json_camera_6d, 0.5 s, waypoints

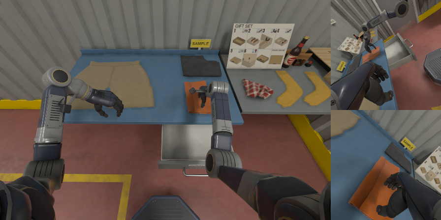R 211 -54 835, 1 60 80, 1 -80 60, 60, tips 15 9 124, 21 84 126, 4 84 126, -12 85 122, -27 87 109. L -236 19 630, 0 61 80, -98 14 -11, 37, tips 15 -21 124, 21 -72 125, 4 -73 125, -12 -73 122, -27 -75 110. Base. Head 0 53. Camera 1507, 0 -60 -80
{"right": {"position": [0.211, -0.054, 0.835], "rotation": [-1.000, -0.006, 0.011, 0.011, -0.798, 0.602], "gripper": 0.060, "thumb": [0.015, 0.009, 0.124], "index": [0.021, 0.084, 0.126], "middle": [0.004, 0.084, 0.126], "ring": [-0.012, 0.085, 0.122], "little": [-0.027, 0.087, 0.109]}, "left": {"position": [-0.236, 0.019, 0.630], "rotation": [0.180, 0.782, -0.597, -0.984, 0.144, -0.108], "gripper": 0.037, "thumb": [0.015, -0.021, 0.124], "index": [0.021, -0.072, 0.125], "middle": [0.004, -0.073, 0.125], "ring": [-0.012, -0.073, 0.122], "little": [-0.027, -0.075, 0.110]}, "base": [0.000, 0.000, 0.000], "head": [0.001, 0.918]}

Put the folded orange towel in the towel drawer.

{"right": {"position": [0.212, -0.036, 0.859], "rotation": [-1.000, -0.006, 0.011, 0.011, -0.799, 0.602], "gripper": 0.060, "thumb": [0.015, 0.009, 0.124], "index": [0.021, 0.084, 0.126], "middle": [0.004, 0.084, 0.125], "ring": [-0.012, 0.085, 0.122], "little": [-0.027, 0.087, 0.109]}, "left": {"position": [-0.236, 0.019, 0.630], "rotation": [0.180, 0.782, -0.596, -0.984, 0.143, -0.109], "gripper": 0.036, "thumb": [0.015, -0.021, 0.124], "index": [0.021, -0.073, 0.125], "middle": [0.004, -0.073, 0.125], "ring": [-0.012, -0.072, 0.122], "little": [-0.027, -0.075, 0.110]}, "base": [0.000, 0.000, 0.000], "head": [0.002, 0.917]}
